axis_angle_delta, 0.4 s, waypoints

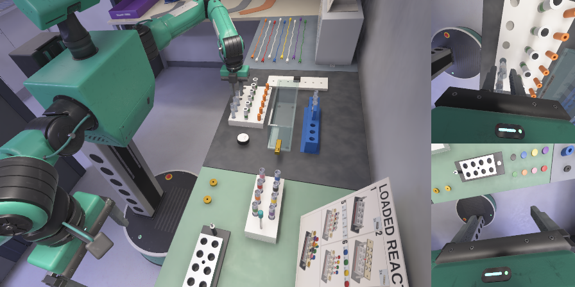R 381 -479 321, 0 0 -100, 0 -100 0, 110. L 428 290 99, 0 0 -100, 100 0 0, 27. Base. Camera 680 -546 748, -30 61 -74, 95 28 -15

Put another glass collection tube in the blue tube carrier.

right rotation: 1.00 -0.05 0.02 0.1
left position: 0.0 0.0 -0.8; rotation: 0.06 -0.07 1.00 0.4
base: 0.0 0.0 0.0
